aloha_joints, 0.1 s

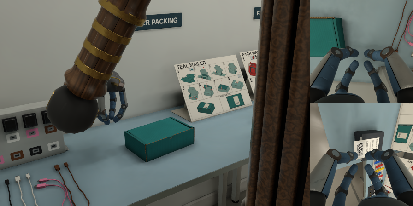R joints 89 -12 -20 121 23 -99 -20, 359 -569 153, 47 0 -88, 62 -71 33, 33, tips 0 -26 179, 27 0 179, 0 26 179, -27 0 179. L joints 67 31 -89 111 33 -108 -6, 564 233 178, 1 0 -100, -77 64 0, 27, tips 0 24 179, 24 0 179, 0 -23 179, -23 0 179. Torso joints 572. Base. Camera -406 577 590, 82 -46 -34, -50 -87 -4
[1.161, 0.545, -1.554, 1.930, 0.571, -1.878, -0.109, 0.14, 0.000, 0.024, 0.179, 0.024, 0.000, 0.179, 0.000, -0.023, 0.179, -0.023, 0.000, 0.179, 1.558, -0.208, -0.340, 2.108, 0.396, -1.721, -0.343, 0.17, 0.000, -0.026, 0.179, 0.027, 0.000, 0.179, 0.000, 0.026, 0.179, -0.027, 0.000, 0.179, 0.572, 0.000, 0.000, 0.000]

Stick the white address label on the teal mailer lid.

[1.160, 0.545, -1.553, 1.930, 0.571, -1.879, -0.109, 0.14, 0.000, 0.023, 0.179, 0.024, 0.000, 0.179, 0.000, -0.024, 0.179, -0.024, 0.000, 0.179, 1.512, -0.214, -0.291, 2.074, 0.427, -1.674, -0.366, 0.17, 0.000, -0.026, 0.179, 0.027, 0.000, 0.179, 0.000, 0.027, 0.179, -0.026, 0.000, 0.179, 0.572, 0.000, 0.000, 0.000]
